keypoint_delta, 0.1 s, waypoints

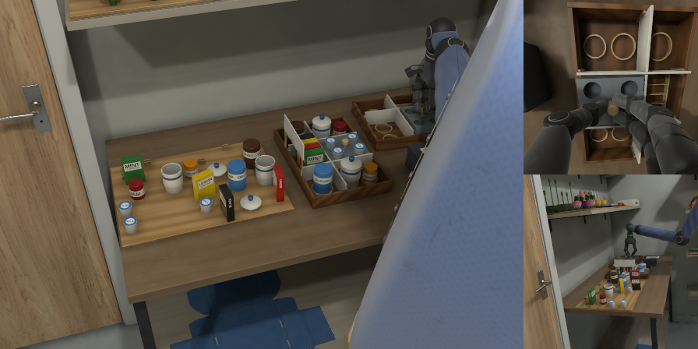R 486 930 1467, 0 100 7, -12 -7 99, 6, tips 0 -16 176, 15 12 178, -15 14 178. Base. Camera 1021, -1 63 78, 100 2 0

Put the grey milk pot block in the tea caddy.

R500502500500499506501500493t500508497i500495498m500493497 B500500500
